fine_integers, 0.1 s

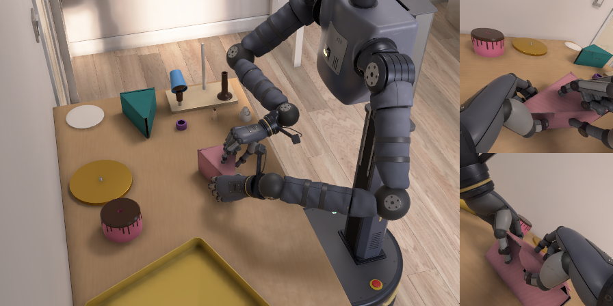R 454 77 929, 58 11 -81, 79 15 59, 26, tips 15 18 124, 15 74 125, 6 43 74, -10 40 66, -22 39 59. L 485 120 899, -11 -75 -65, -99 14 0, 37, tips 15 -18 125, 21 -72 126, 5 -68 126, -12 -62 121, -28 -65 109. Base. Camera 840 1375 2167, -21 -72 -66, -96 28 0
45414,7719,92917,16985,20510,6721,2603,1505,1777,12447,1506,7430,12531,648,4331,7426,-960,4000,6604,-2151,3891,5942,48490,12050,89942,15637,-18089,7235,3682,1513,-1806,12464,2064,-7161,12563,454,-6816,12552,-1216,-6179,12147,-2767,-6467,10912,0,0,0

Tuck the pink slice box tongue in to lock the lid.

45535,7563,92496,17040,20542,6619,2333,1418,1944,12421,1510,7235,12527,646,4333,7437,-962,4004,6619,-2131,3901,5919,48432,12054,89929,15573,-18112,7193,2237,1339,-3705,12066,2075,-5654,12213,418,-6183,12349,-1205,-6030,12111,-2749,-6542,10910,1,0,0
